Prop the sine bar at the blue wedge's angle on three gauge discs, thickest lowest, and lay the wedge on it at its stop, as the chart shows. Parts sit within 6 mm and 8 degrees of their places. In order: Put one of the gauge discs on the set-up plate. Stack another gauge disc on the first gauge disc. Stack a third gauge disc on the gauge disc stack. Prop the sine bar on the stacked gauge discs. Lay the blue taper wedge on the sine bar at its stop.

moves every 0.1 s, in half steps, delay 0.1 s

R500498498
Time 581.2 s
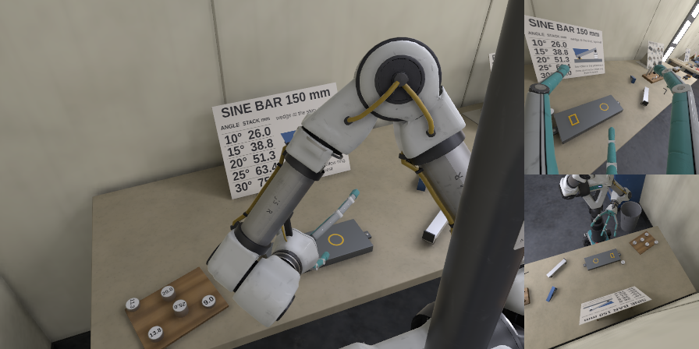C539 R520650403539531587586523453175t500404700i583548700m417548700e537556369

R489496493501498504500t500506500i495497500m505497500
R470490490501496510500t500512500i490494500m510494500
R443482482501490522500t500511500i490494500m510494500
R416474475502486532500t500511500i491495500m509495500
R395468470501484540500t500511500i490495500m510495500
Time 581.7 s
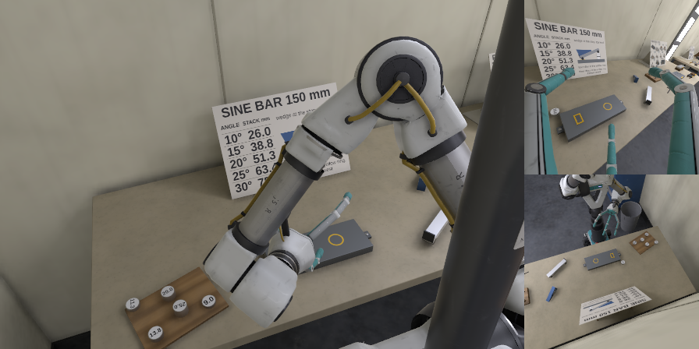C539 R516649402536532588585527455156t500416700i573542700m427542700e538556368

R380464466500482544500t500511500i491495500m509495500
R372462465496482547500t500511500i491495500m509495500
R368462464492480547500t500504500
R368460464490482548500t500516500i480488500m520488500e505492489
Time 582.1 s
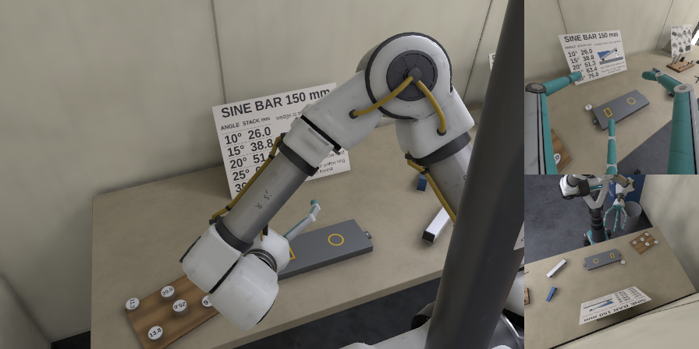C539 R497644397519539590580546463128t500430700i561536700m439536700e538554365

R366460464488482548500t500502500i498499500m502499500
R364460464486484548500t500509500i489494500m511494500
R364460464484484547500t500494499i508505499m492505499
R366462466482486543500
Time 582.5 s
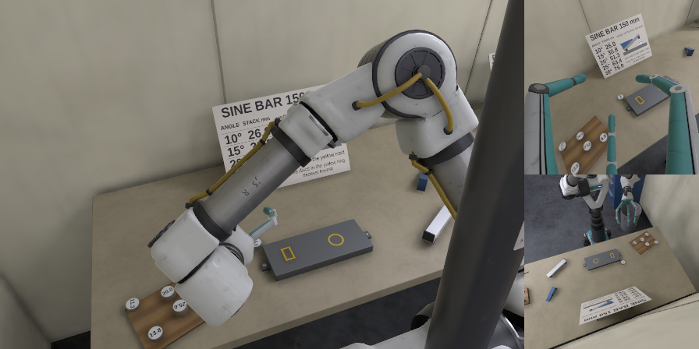C539 R475639392500547588569564466106t500439700i551530700m449530700e538553363

R371462469479486541500
R387466471481488535500t500498500
R408472476484490528500
R435480483489494520500
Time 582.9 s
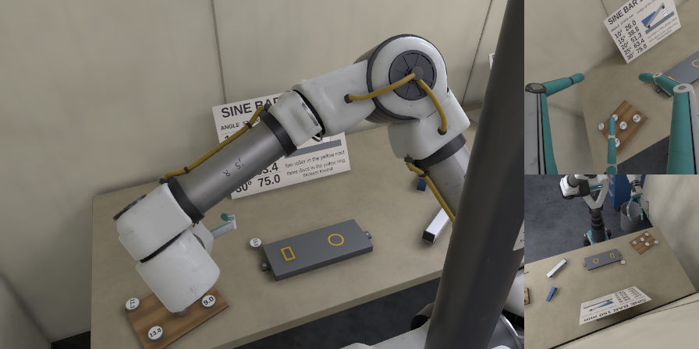C539 R453634386482555582555574462118t500434699i557533699m443533699e536555365

R458486488492496513500
R477492493
hold
hold
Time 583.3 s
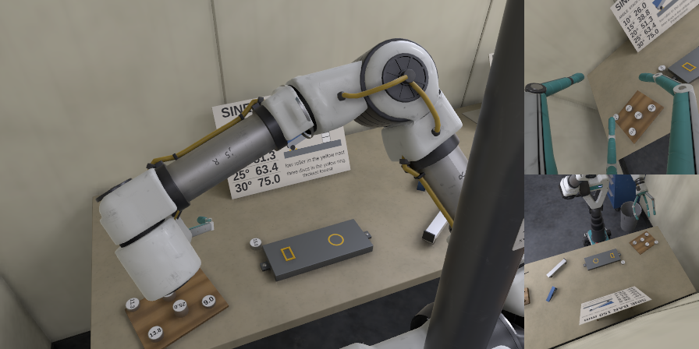C539 R443631384475557578550577459119t500434699i557533699m443533699e535557366

hold
R500498498
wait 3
R499498496
R499496494
hold
hold
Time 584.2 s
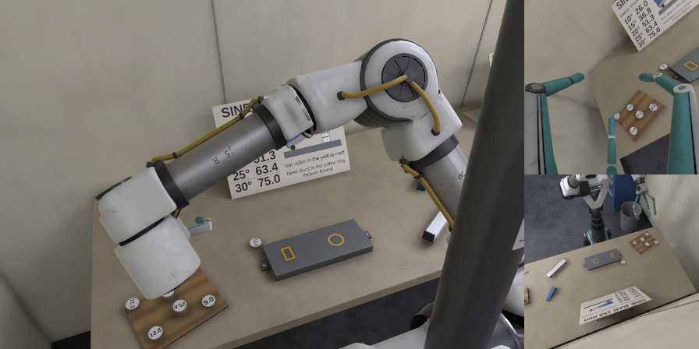C539 R443631384475557578549577459119t500434699i557533699m443533699e535557366

hold
R500502498500498500500t500502500i499499500m501499500
R500514500498494502500t500507500i494496500m506496500
R500534502497486505500t500512500i489493500m511493500
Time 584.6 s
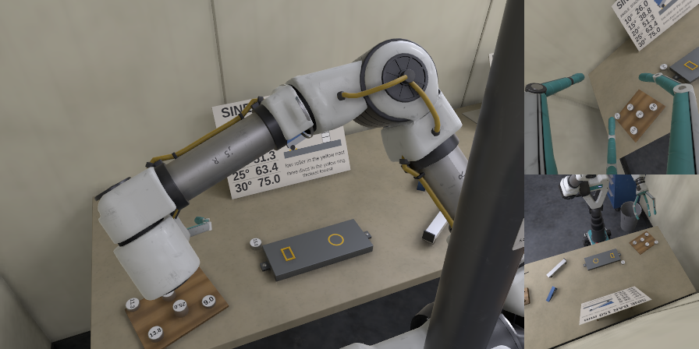C539 R443631384474557578550577460117t500435699i556533699m444533699e535557366

R499562506493476509500t500513500i489494500m511493500e522512543
R497586508491468511500t500513500i489494500m511494500
R495606511487460512500t500512500i489494500m511494500
R495618511486456512500t500512500i490494500m511494500
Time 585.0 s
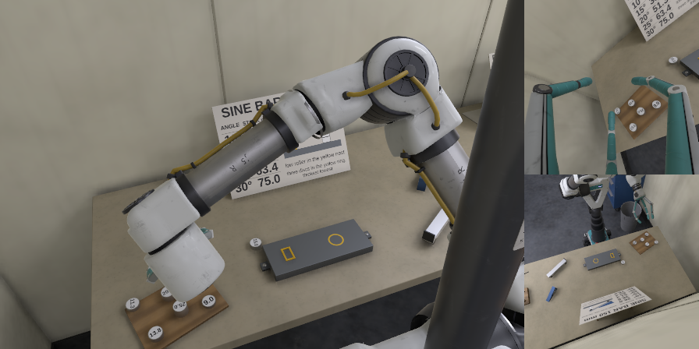C539 R441641385462558572551578464083t500453699i542524699m458524699e537558372

R493628511483454510500t500511500i490494500m510494500
R493632511481454511500t500508499i490494499m509494499e533570594
R493636509481456509500t500501500i499500500m501500500e531580593
R493636509481456507500t500501500i498499500m502499500e531588591
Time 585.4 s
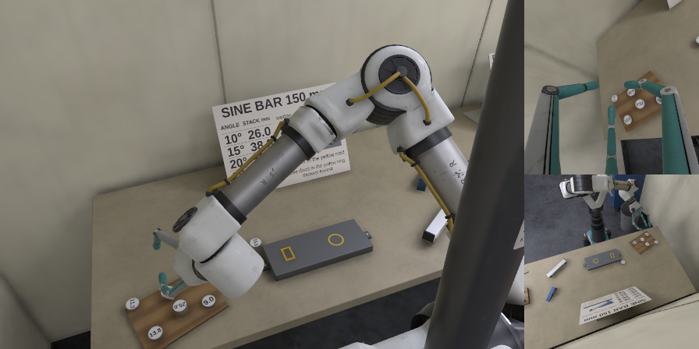C539 R439662386442561554554578470054t500466699i529517699m471516699e542567386

R493634509482460504500t500513498i485491497m515491497e526596585
R493626509484464504500t500501501i499499501m500500501e522594574
R495604505488472502500t500496501
R496580501492482501500
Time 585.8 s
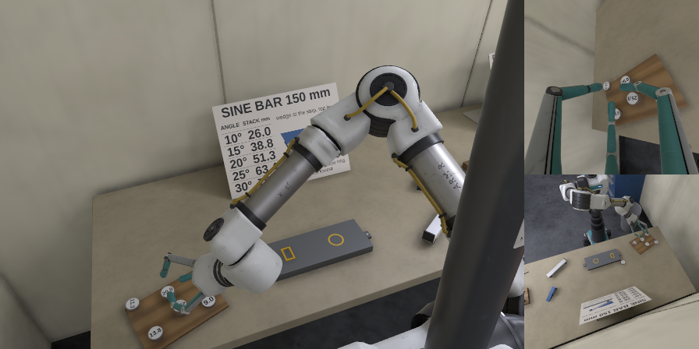C539 R437684387431564535558577474045t500470699i524514699m475514699e546581399

R498552500496490501500i503502500
R498532498
R498516498
hold
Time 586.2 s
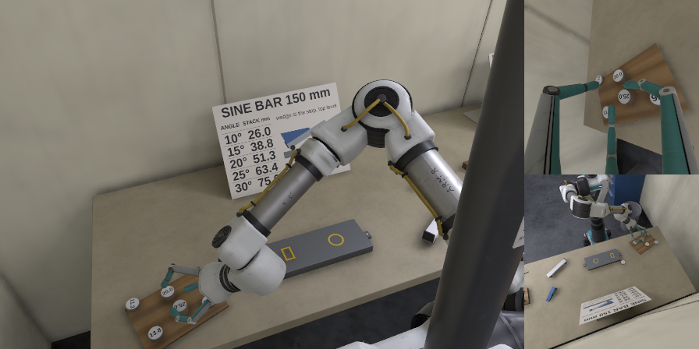C539 R436693387429564528560577476055t500466699i529517700m470517700e547590404

hold
hold
R495510497
R493524495e486518502
R493536495
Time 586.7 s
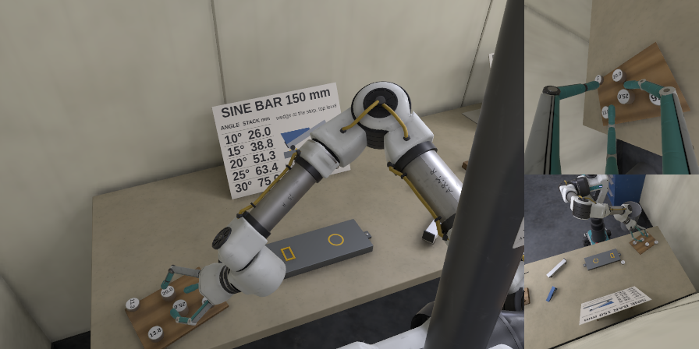C539 R436693387429564528559577476055t500466699i529517700m470517700e546591405

R495540497
R498534498
R500524498
R498512498
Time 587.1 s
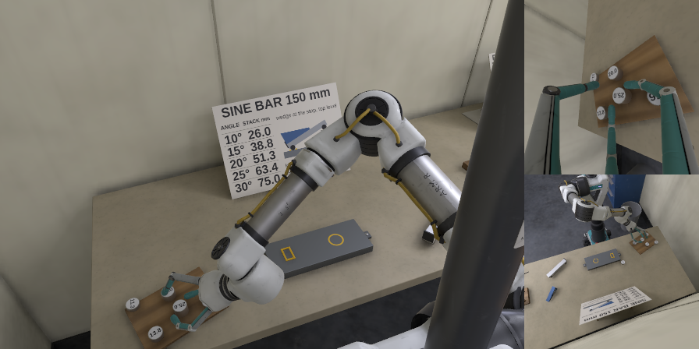C539 R436699386429564528560577476055t500466699i529517700m470517700e544596406

hold
hold
hold
hold
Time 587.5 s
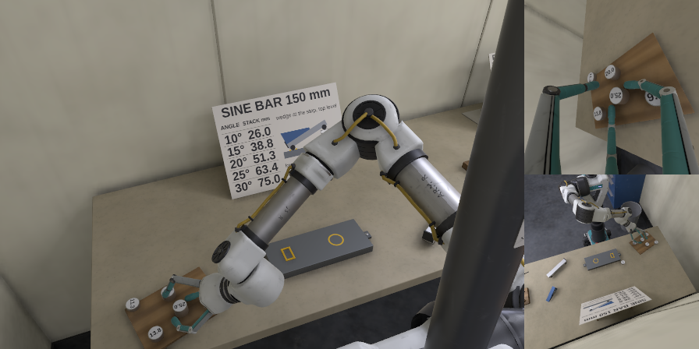C539 R435701387429564528560577476055t500466699i529517700m470517700e543598406

Ri495497500m506497500
hold
Ri495497500m506497500
Ri495497500m506497500
Ri495497500m504497500
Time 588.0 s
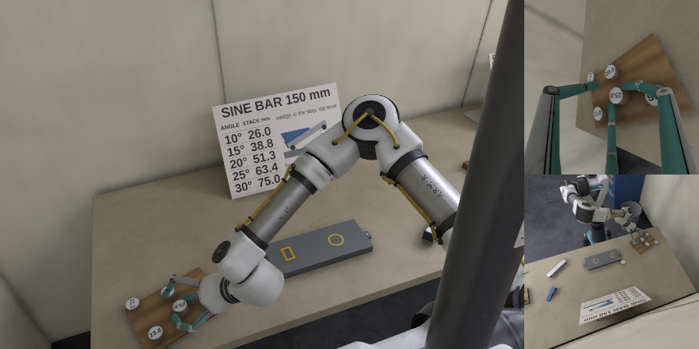C539 R435701387429564528560577476046t500466699i524514700m477514700e543598406

Ri495497500
Ri494497499m504497499
Ri493497499m507497498
Ri492496498m509496498
Ri491497498m509497498
Rm509498498
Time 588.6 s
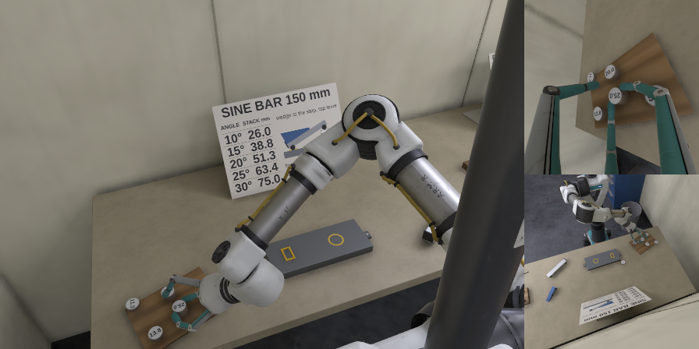C539 R435701387429564528560577476042t500466699i522512700m479511700e543598406

Ri491498498m509500498
hold
hold
R506482499
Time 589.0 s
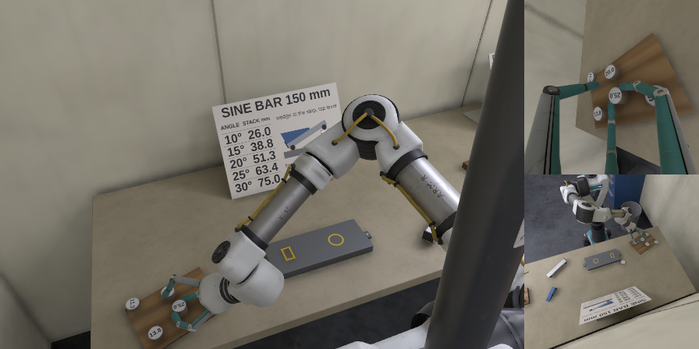C539 R435701387429564528560577476042t500466699i522512700m479512700e543598406

R515468504500502500500e520468497
R543460518500506500500e545458504
R575464532500512500500e566464513
R605472546500516500500e592468522
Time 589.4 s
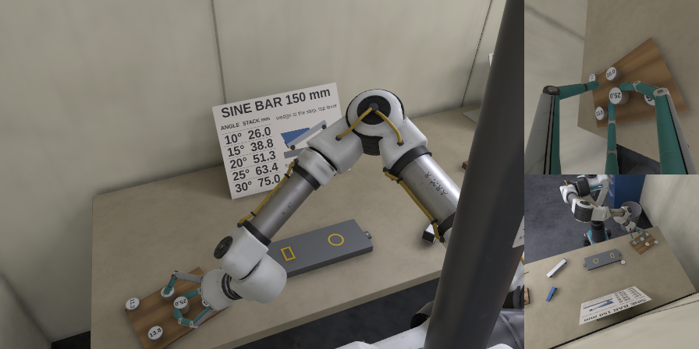C539 R438698388429564529559577475042t500466699i522512700m479512700e546594406

R622478554500518500500e604478524
R631482557502520500500e612480523
R633486556500520498500e620486520
R633488558500520498500e623486513
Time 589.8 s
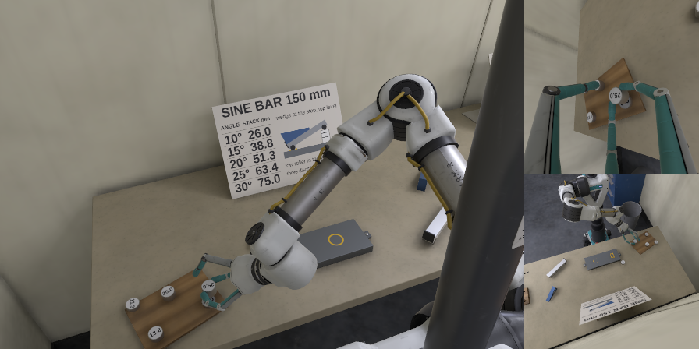C539 R456694396432564535556577470042t500466699i522512700m479512700e562590410

R633490558500520498500e626488507
R633492558500522500500e627488501
R633494556502522500500e633498498
R633494558502522500500e659528498
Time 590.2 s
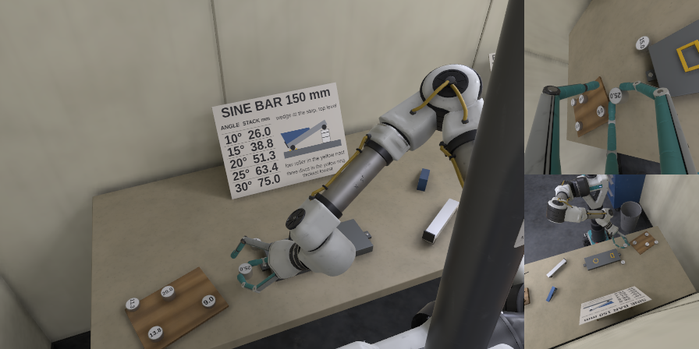C539 R478693407436564543553577464042t500466699i522512700m479512700e582588412

R633496558500520498500e687562493
R633496558500520498500e703582480
R633498558500520498500e698586461
R633500558500522500500e692582441
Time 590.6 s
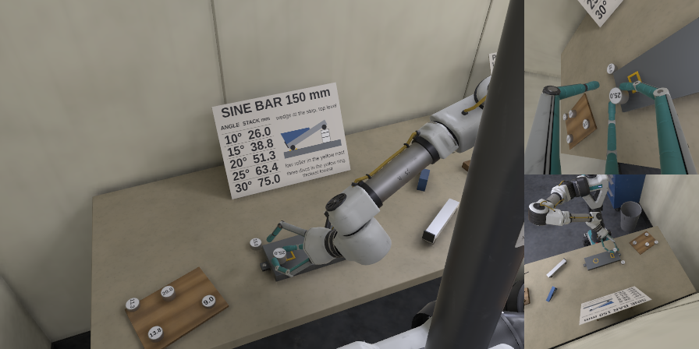C539 R500692417442564550549577458042t500466699i522512700m479513700e609595411

R633500556500522500500e685580422
R629502555500520500500e665576411
R620504552502518500500e648578405
R597512543502516498500e612564416
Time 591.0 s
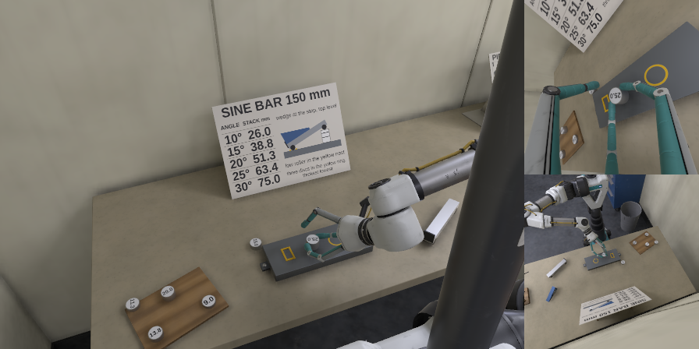C539 R522692428448564556543577452042t500466699i522512700m479513700e639607401

R571516531e578550437
R541518517500508500500e541526464
R519516507e522514481
Re509508489
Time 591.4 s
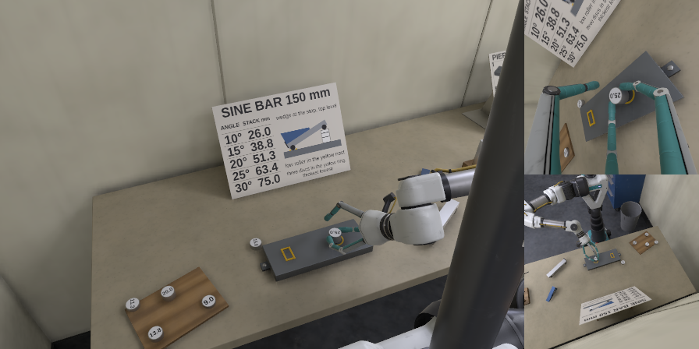C539 R536695434452564560540577450042t500466699i522512700m479513700e653616390

hold
R497500496
hold
hold
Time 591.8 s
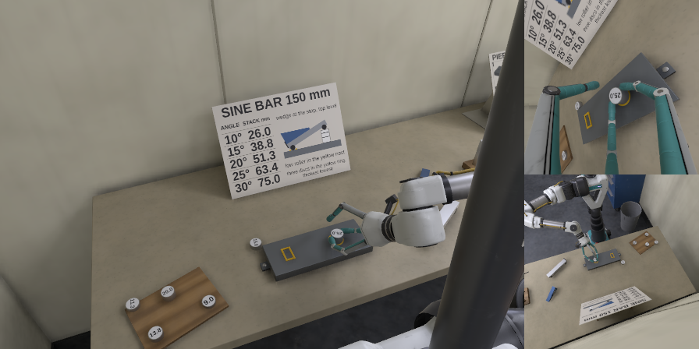C539 R537696435452564560539577449042t500466699i522512700m479513700e654617390

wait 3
R497496496
hold
hold
Ri499500500m501499500
R498494498i500500501m500500501
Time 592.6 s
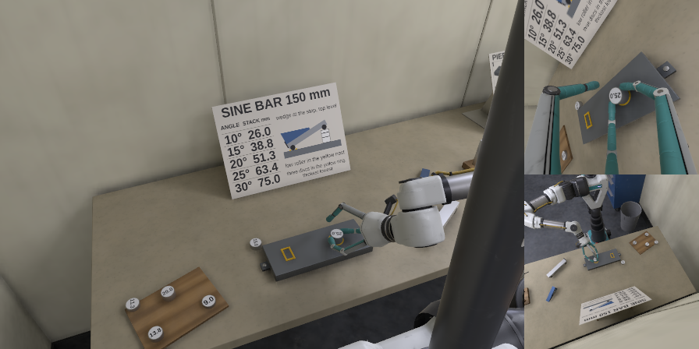C539 R536696435452564560539577449042t500466699i522512700m479513700e653616390

R496480499t500499500i501500500m499500500
R488462498500498498500t500498500i501500499m499501499
R458450502500492498500t500497500i501501499m499501499
R422446505497486496500t500497500i503502500m497502500e447454542
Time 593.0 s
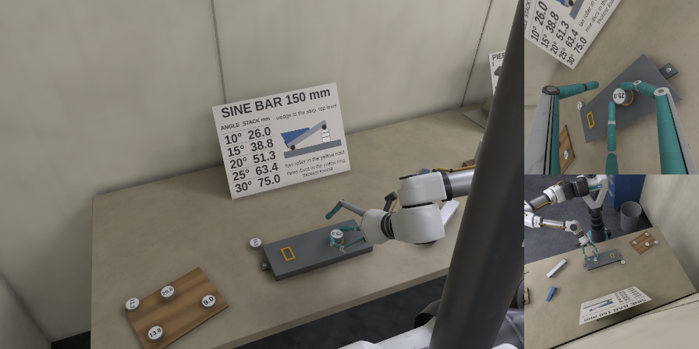C539 R536693435452564560540577450046t500464699i524512700m478513700e653616390

R390458507495480497500i507505500m493504500e416446562
R370468510495476495500t500500501i505504499e397448571
R362482509495474495500t500502500e386452568
R360490509495474495500t500504500
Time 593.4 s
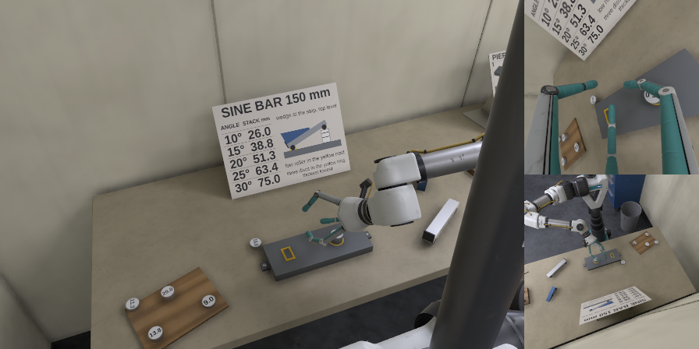C539 R519687436448567553547574453057t500462700i529517700m471517700e641608399

R360500509495474495500
R362508511495476495500e380486553
R368522510495476497500m500499499e383496546
R380532508497478496500e392504539
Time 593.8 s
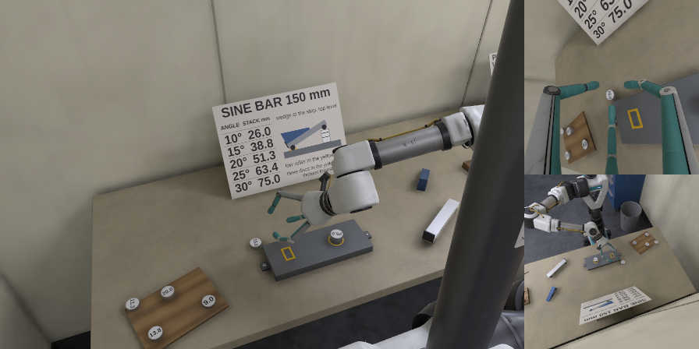C539 R496688437444570544556571457055t500466700i530517699m471518700e621602409

R408538505498482498500e415516530
R436538503498488498500e444518520
R466530499
R484522498
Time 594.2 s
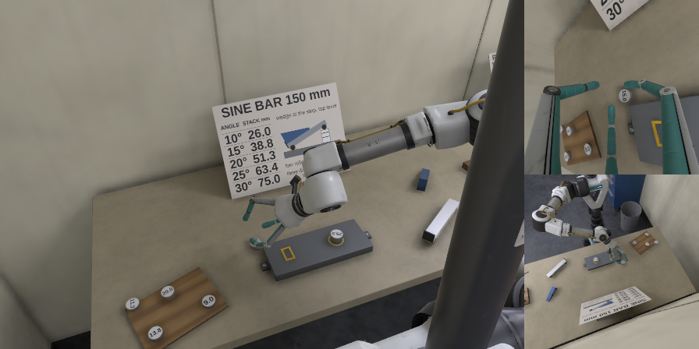C539 R481694438441572537561569462055t500466700i530517699m471517699e605603415

hold
R497504496
hold
hold
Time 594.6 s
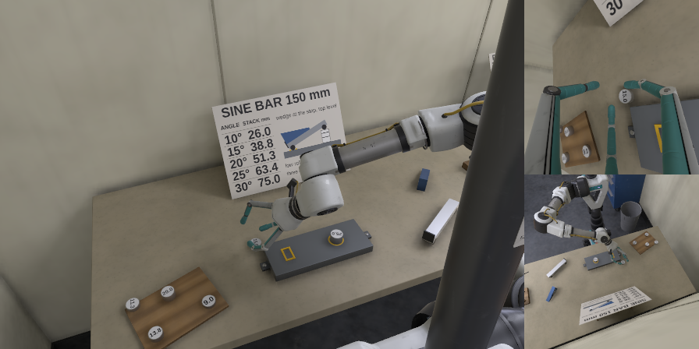C539 R480696438441572536561569462055t500466700i530517699m471517699e603605416

hold
R497510496
R497524494
R497536494
R499538496
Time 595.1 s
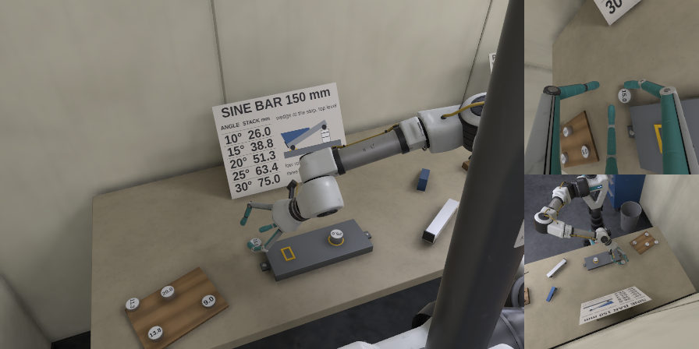C539 R480698438441572536561569462055t500466700i530517699m471517699e602606416

R500532498
R500522498
hold
hold
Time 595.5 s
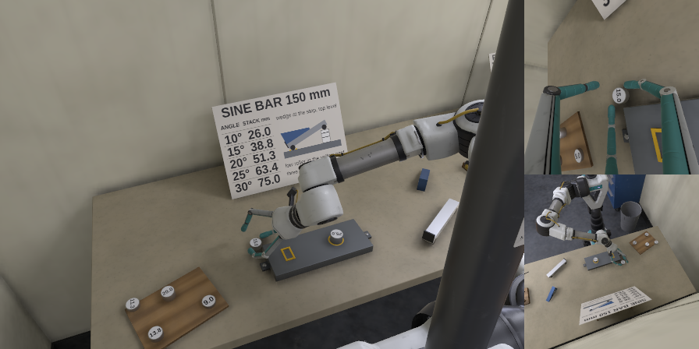C539 R480704438441572536561569462055t500466700i530517699m471517699e602610417

hold
hold
Ri496498501m504498501
hold
Ri495497500m504498500
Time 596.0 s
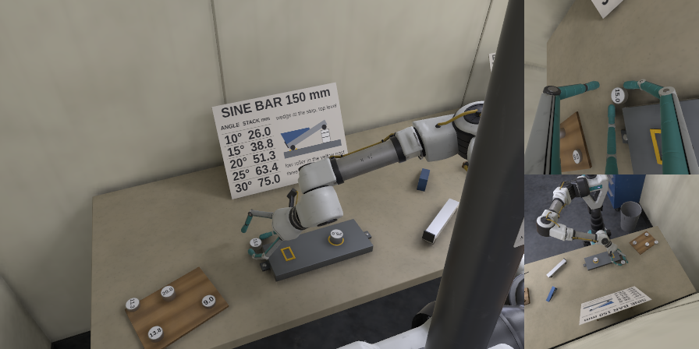C539 R480704438441572536561569462052t500466700i528516700m473516700e602611417

Ri495497500m505497500
Ri495497500m505497500
Ri495497500m505497500
Ri494496499m504498500
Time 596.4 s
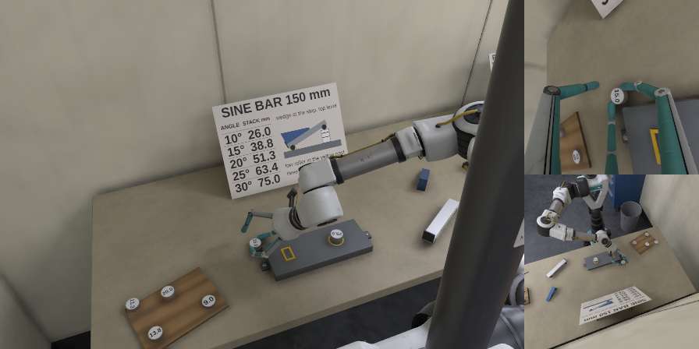C539 R480704438441572536561569462044t500466700i523513700m478512700e602611417

Ri492496498m506497499
Rm508497498
Ri492498498m508498498
Ri492499498m509500498
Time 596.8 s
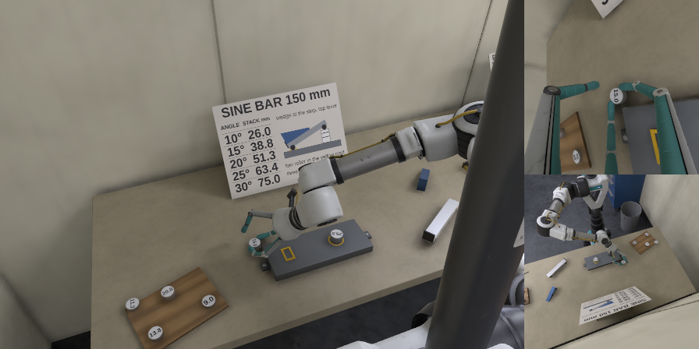C539 R480704438441572536561569462042t500466700i521511700m478511700e602611417

Ri491500498
Ri491501498m509500498
hold
R499488496e504490497
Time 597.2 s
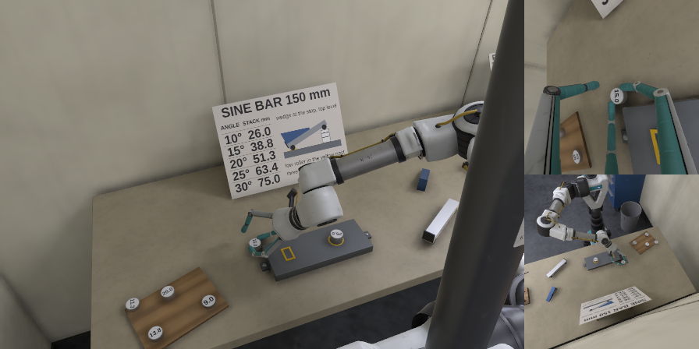C539 R480704438441572536561569462042t500466700i521513700m479512700e602611417

R499472496e507476495
R516452496502498500500e525462489
R540436495502496500500e553454477
R574430494500492500500e590456463
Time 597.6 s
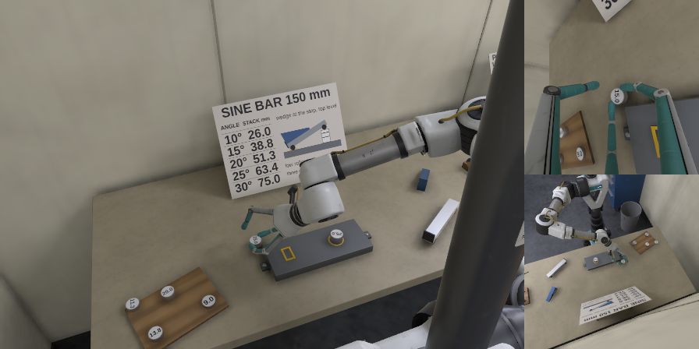C539 R481700438441572536561569463043t500466700i521514700m479513700e602608417

R604434492500490500500e624460449
R626446491500488500500e647478435
R636460489500488500500e664520427
R640472489498488500500
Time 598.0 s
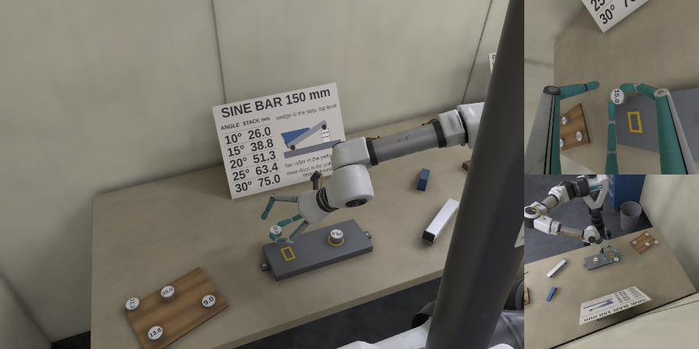C539 R498690437439572534563570466043t500466700i521514700m479513700e620601410

R642480489498486500500e669574404
R640488489500486500500e659584393
R636494489500486500500
R618504490500488500500
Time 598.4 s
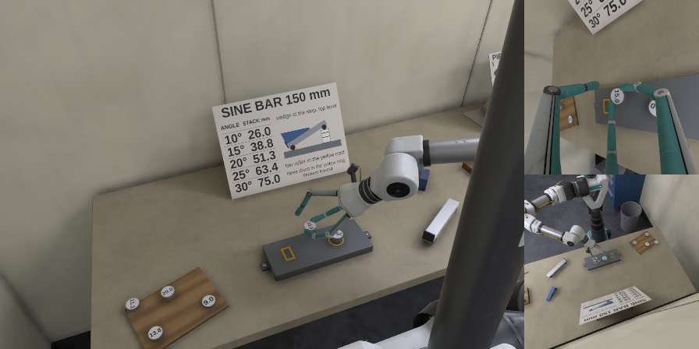C539 R521687436437572529565570470043t500466700i521514700m479513700e646610396

R588512492500490500500
R553520493
R526518496
R508514497
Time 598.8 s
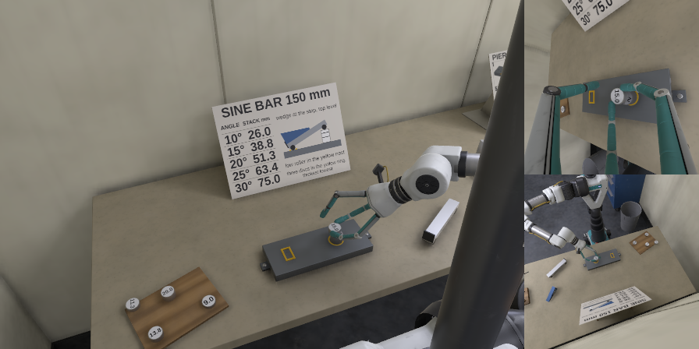C539 R535690435435572526567570473043t500466700i521514700m479513700e661620382

hold
hold
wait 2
Ri496499499m504499499
R497496496i500500501m500500501
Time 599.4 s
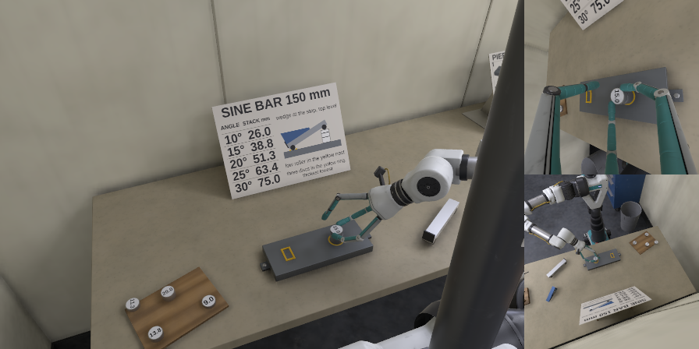C539 R535691435435572526567570474043t500466700i521514700m479513700e662621381

R493480495t500499500i501500500m499501500
R481462491500498500500t500498500i501501500m499501500
R447454481500492502500t500497500i501501499m498501499
R411458470503486504500t500496500i507504499m493504499e452468551
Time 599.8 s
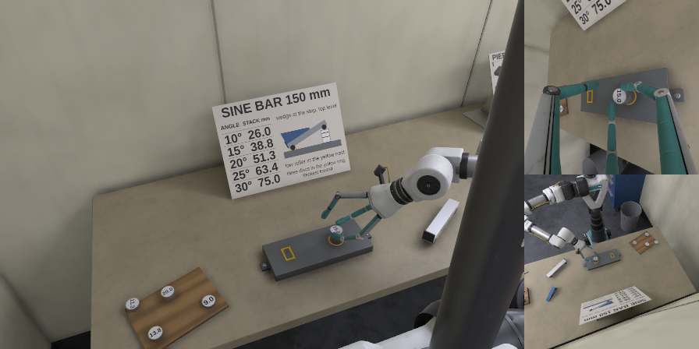C539 R535689434435572526567570474045t500465700i522514701m477513701e662620381

R379468460503482504500t500498500i507503499e431460574
R364476454503478506500t500501500e410460583
R358482451501478506500t500504500i502500500e403464584
R356488451501478506500e394472583
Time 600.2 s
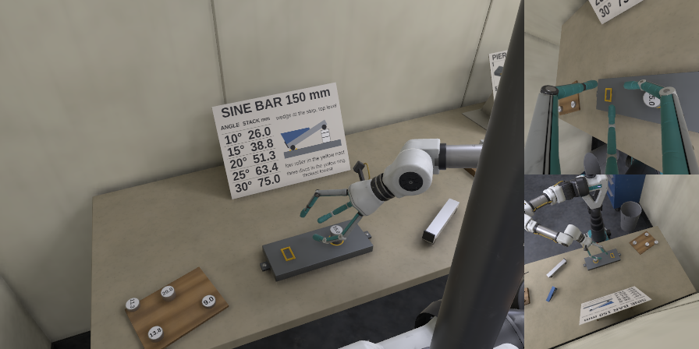C539 R519683429432570521568571480057t500462700i529518699m471517700e651614392

R356492451501478506500e387476576
R356494453501478508500e383482571
R356496451501478508500e380492565
R354496453501478508500e377502559
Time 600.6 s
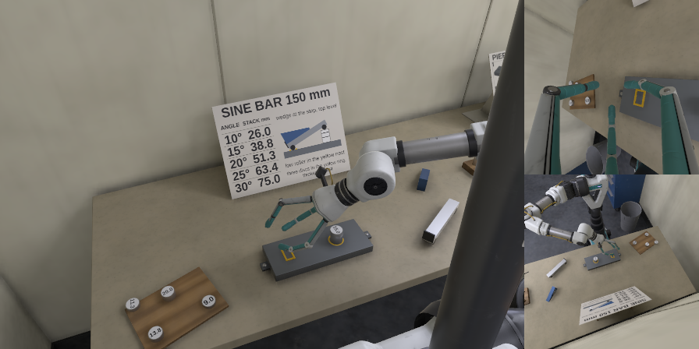C539 R495682421428568512567573489056t500466700i530517700m470517700e632608405

R356498449501478508500e376512553
R356502451501478506500e375522547
R356502453501478508500e378534541
R356504451501478508500e373542534
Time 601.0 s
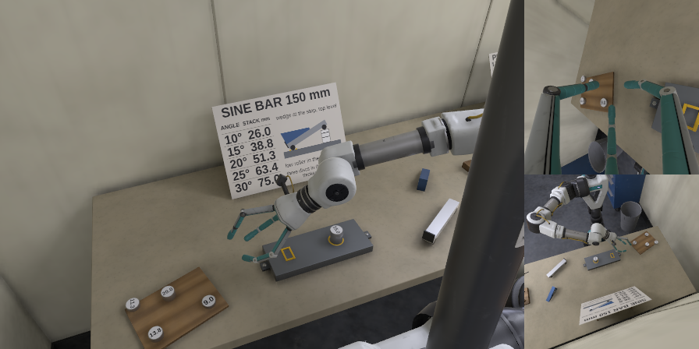C539 R472682414425566503566575497056t500466700i530517700m470517700e611608414

R356508451501478508500e375552527
R354510453501478508500
R356514451499478508500
R356516453499478508500
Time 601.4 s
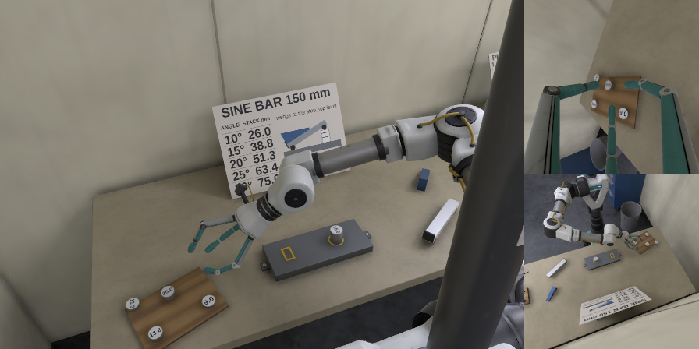C539 R449683406423563493563578506056t500466700i530517700m470517700e590614419

R356518453499478508500
R358522453499480506500
R363530454499480506500
R373536459499482506500
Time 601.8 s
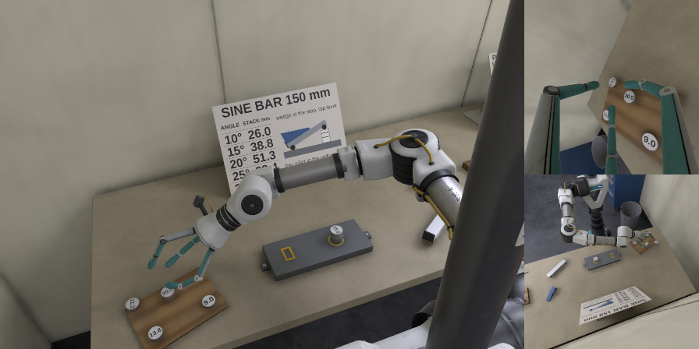C539 R426686398422560483559580513056t500466700i530517700m470517700e569628419

R396540466501486506500
R424538474501490506500
R455532484
R477524491
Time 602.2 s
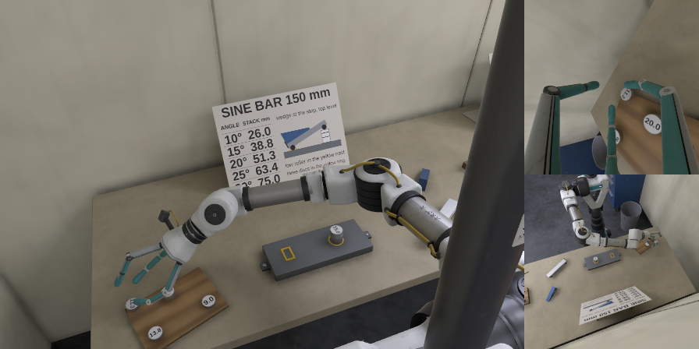C539 R408692392423558475556581518056t500466700i530517700m470517700e553641414

R491514495
hold
R499502496500500500500
hold
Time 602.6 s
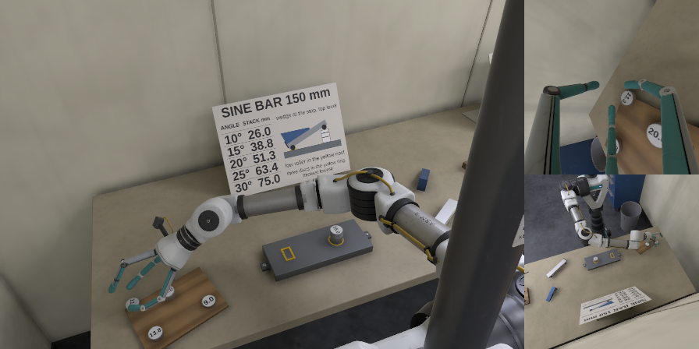C539 R405695391422557475554582518056t500466700i530517700m470517700e550645413

hold
hold
R500510498
R500522498
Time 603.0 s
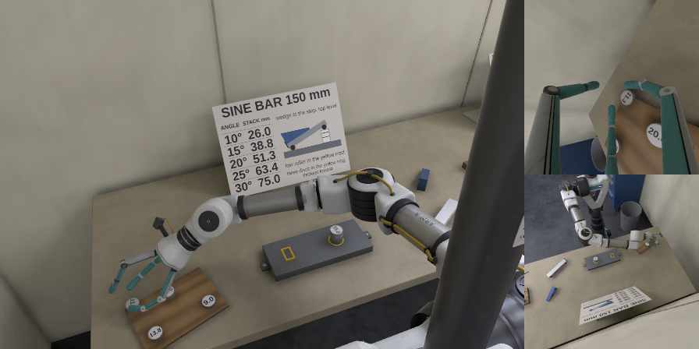C539 R405695391422557474554582518056t500466700i530517700m470517700e550645413

R500534498
R499538496
R499532496
R499522496
